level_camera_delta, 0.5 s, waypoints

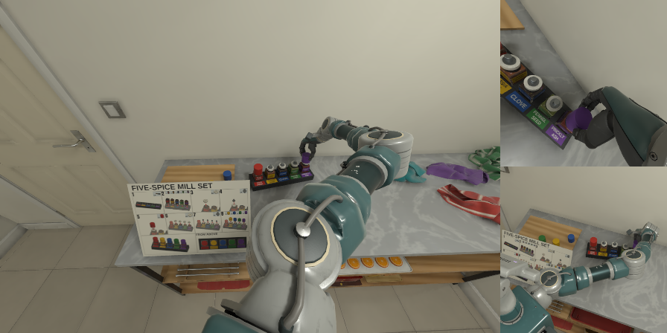R 294 574 653, 6 99 -15, -39 16 90, 36, tips 15 21 124, 23 72 126, 5 71 125, -10 43 56, -22 42 51. Base. Head -70 45. Camera 709, 0 71 71, 100 0 0

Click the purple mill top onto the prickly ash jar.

R500505500503500501485t505545481i497474492m500477491r500500500l501499501 B500500500 E500500
